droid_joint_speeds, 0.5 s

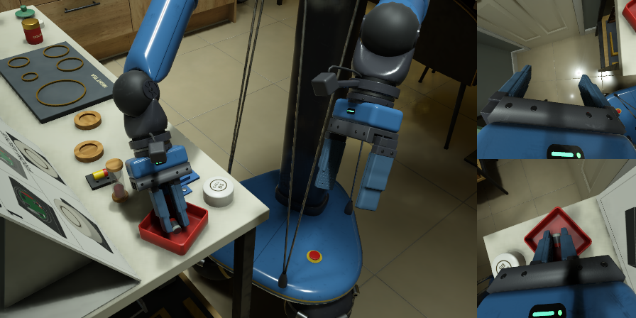R joints -18 24 43 33 -46 117, 581 35 26, 27 50 -82, 88 -47 0, 20. L joints 10 -8 112 0 -68 129, 503 287 174, 57 10 -82, -52 -73 -45, 94. Torso joints 818. Camera 991 401 632, -65 -39 -65, -53 85 3

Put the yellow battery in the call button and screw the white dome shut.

[0.00, -0.07, 0.23, -0.08, -0.13, 0.11, 0.73, 0.00, 0.00, 0.00, 0.00, 0.00, 0.00, 0.00, 0.000]
